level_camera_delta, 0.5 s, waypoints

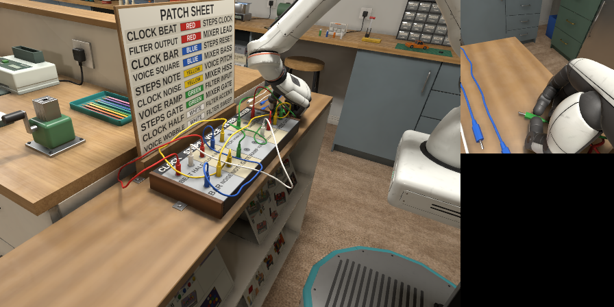R 211 418 999, -8 91 42, 99 1 16, 0, tips 24 52 155, 27 77 157, 9 61 101, -14 57 90, -30 56 81. Base. Camera 421, 3 51 86, 100 -6 0

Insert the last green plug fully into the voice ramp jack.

R502478494500500500501t500503498i500498499m500502496r500502496l500501498 B500500500
